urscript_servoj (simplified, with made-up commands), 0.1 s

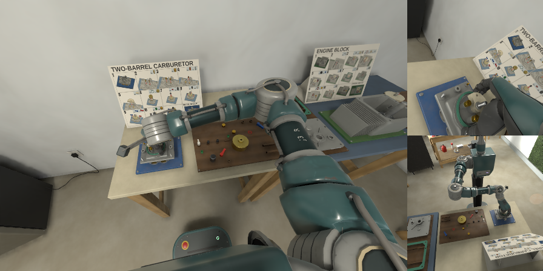R joints 87 18 -99 113 47 -70 74, 470 128 79, 3 -1 -100, 86 50 2, 72, tips 15 3 124, 24 90 125, 7 90 125, -10 42 57, -22 41 52. Torso joints 685. Base. Head -10 52. Camera 128 -15 551, 60 -11 -79, -17 -98 0
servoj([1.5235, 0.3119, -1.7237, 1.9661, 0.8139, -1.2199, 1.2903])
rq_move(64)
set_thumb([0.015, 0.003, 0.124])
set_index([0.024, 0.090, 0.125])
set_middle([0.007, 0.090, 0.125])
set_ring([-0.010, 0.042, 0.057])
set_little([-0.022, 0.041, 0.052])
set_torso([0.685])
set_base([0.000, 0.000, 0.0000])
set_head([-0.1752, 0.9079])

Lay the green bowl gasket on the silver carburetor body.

servoj([1.5194, 0.3139, -1.7264, 1.9662, 0.8085, -1.2174, 1.2906])
rq_move(103)
set_thumb([0.015, 0.011, 0.124])
set_index([0.024, 0.087, 0.125])
set_middle([0.007, 0.086, 0.124])
set_ring([-0.011, 0.041, 0.058])
set_little([-0.021, 0.040, 0.053])
